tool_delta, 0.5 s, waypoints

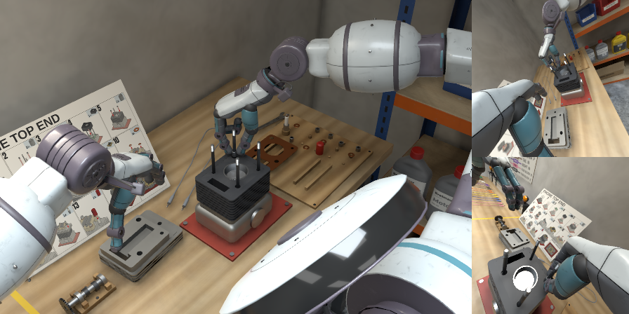R -13 793 973, -3 99 -13, -98 0 19, 0, tips 22 45 153, 24 73 155, 9 55 84. L -196 738 716, -1 100 0, -28 0 -96, 119, tips 21 31 142, 30 -147 143, 6 -148 143. Base. Camera 1786, -1 65 76, 100 1 0

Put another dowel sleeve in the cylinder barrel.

R500500505500500500500t500504499i500497500m500500501 L500500500i500500500m500500500 B500500500
